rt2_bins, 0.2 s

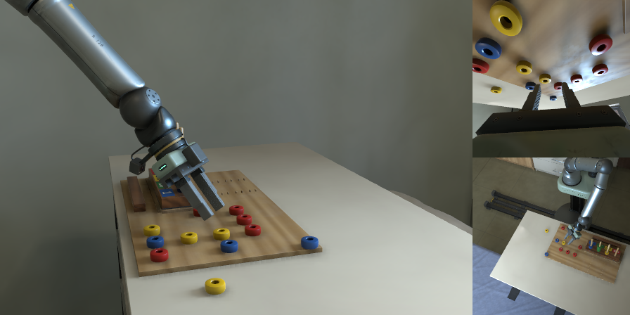R 546 164 59, 48 -36 -80, 59 80 0, 42. Base. Camera 352 -701 371, 26 93 -24, 96 -27 -2

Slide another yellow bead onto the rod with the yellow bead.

0 135 112 120 128 127 118 158 128 128 128
